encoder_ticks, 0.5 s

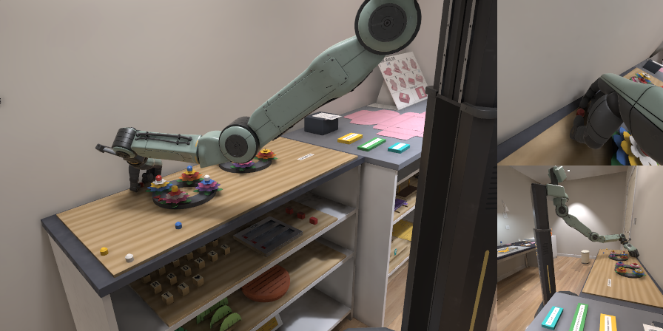R joints 16 46 47 -42 -79 99, 758 -334 8, 26 -15 -95, -28 -96 7, 10, tips 22 36 128, 24 77 131, 8 52 89, -14 49 80. Torso joints 575. Base. Camera 324 800 514, 6 -93 -37, -100 -4 -6
2226,2568,2583,1569,1146,3177,10,22,36,128,24,77,131,8,52,89,-14,49,80,575,0,0,2048

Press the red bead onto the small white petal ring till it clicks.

2226,2569,2580,1568,1147,3178,4,23,40,127,24,70,129,8,52,87,-14,49,78,575,0,0,2048
